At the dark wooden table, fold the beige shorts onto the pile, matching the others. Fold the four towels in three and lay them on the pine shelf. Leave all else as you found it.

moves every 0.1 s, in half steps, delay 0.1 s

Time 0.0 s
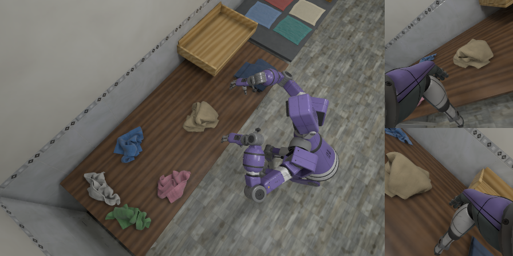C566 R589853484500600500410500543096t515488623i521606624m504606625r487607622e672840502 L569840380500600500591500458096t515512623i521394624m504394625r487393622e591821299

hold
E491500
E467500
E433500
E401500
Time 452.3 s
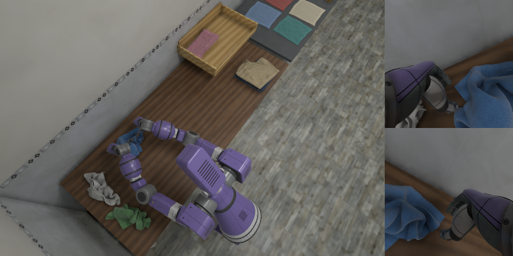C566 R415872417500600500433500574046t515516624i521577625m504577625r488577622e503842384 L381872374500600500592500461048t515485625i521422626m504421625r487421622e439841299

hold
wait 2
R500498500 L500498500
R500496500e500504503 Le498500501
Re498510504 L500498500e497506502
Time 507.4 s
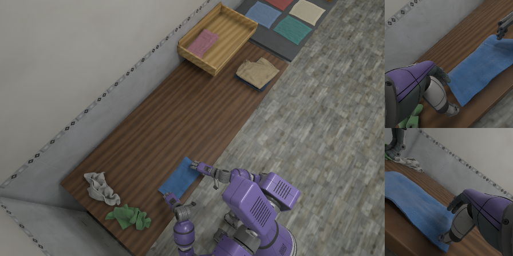C566 R512883345458588522422453541060t515509624i521584625m504584625r488584622e624872324 L477871294498600502566503425060t515491625i521416625m504416625r488415622e502859209

R498520501
R497518502
R495512504
R493506508
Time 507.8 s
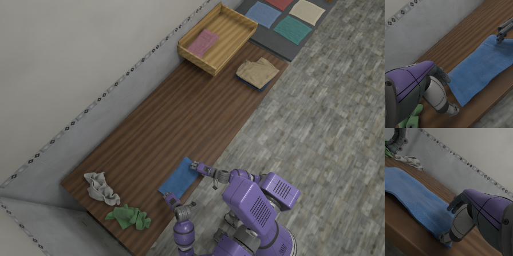C566 R512886346458588522422453541059t515510624i521584625m504584625r488584622e624872323 L477871294498600502566503425060t515491625i521416625m504416625r488415622e502859209

R492506509
R490504510t500498500
R490504510
R492504509
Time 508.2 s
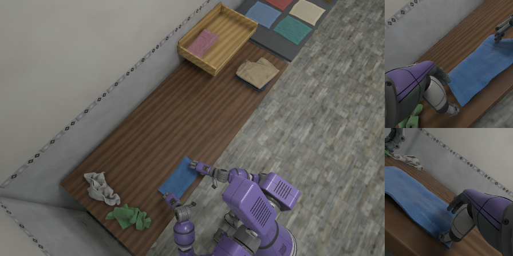C566 R510886347459588521422453541059t515511624i521584625m504584625r488584622e623872324 L477871294498600502566503425060t515491625i521416625m504416625r488415622e503859209

R492504509t499498501
R492502509t499498501
R495488504
R496470498t499498500
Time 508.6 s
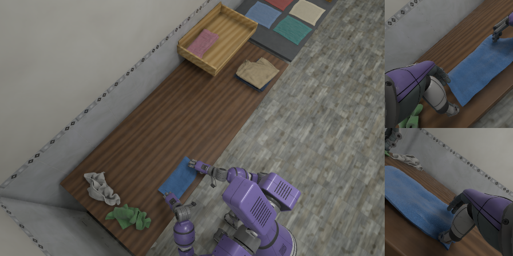C566 R509885349459589521422454541060t515509625i521584625m504584625r488584622e621872326 L477872294498600502566503425060t515491625i521416625m504416625r488415622e503859209

R498458494
R499460493t500501500e490496513
R499476496e493496511
R500492500e498498504
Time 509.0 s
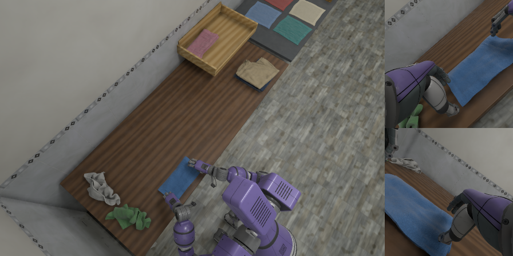C566 R508878348458588522422453541060t515509625i521584625m504584625r488584622e619871328 L477871294498600502566503425060t515491625i521416625m504416625r488415622e502859209

hold
hold
R502502493494500489500t500497499i500503500m500503500r500503500 L508508507501500502500t500503500i500497500m500497500r500497500
R503504488488500479500 L517516515
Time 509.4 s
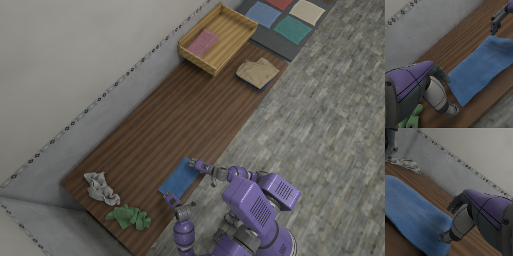C566 R508878348459589521421454542060t515509625i521584625m504584625r488585622e619871328 L477872294498600502566503425060t515491625i521416625m504416625r488415622e502859209

R503504485487500474500r500503500 L522520518i500497500
R505504483487500474500 L521520517502498499500
R505504483487500474500 L521520517
R505504483487500474500 L522520518501500502500
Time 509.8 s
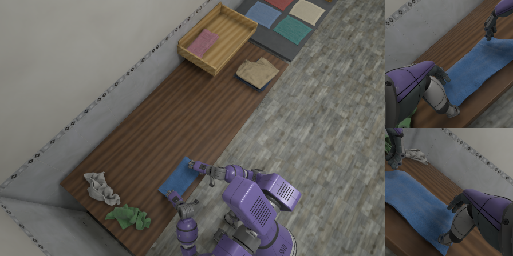C566 R510879344477597512415474545066t515506624i521587625m504587625r488588622e612870331 L481876298497600503567504425066t515494625i521413625m504413625r488413622e505861211

R503506485486500475500 L521520517
R503506485487500477500 L520520515501498502500
R501512492493500485500 L510522510
R499522498 L502526503500500500500
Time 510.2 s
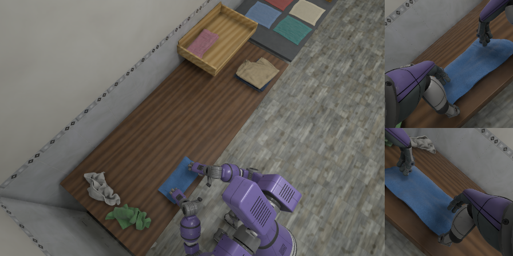C566 R511881340494600503412493547066t515506624i521587625m504587625r488588622e603869332 L486880302496600504567505426066t515494625i521413625m504413625r488413622e509864213

R498526501 L498526501
R500526503 L498526501
R498526501 L500526500
R502526499 L502524499
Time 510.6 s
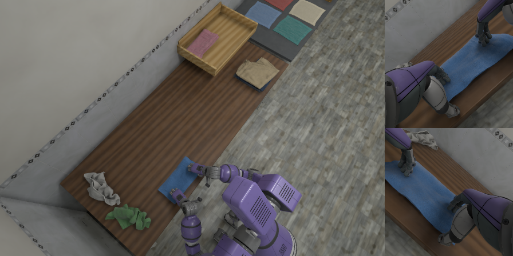C566 R511887340496600503412495547066t515506624i521587625m504587625r488588622e604870331 L485887302496600504567505426066t515494625i521413625m504413625r488413622e511866212

R514516489 L513514490
R527504479 L524506482
R535500473 L530502477
R535500473 L531500475
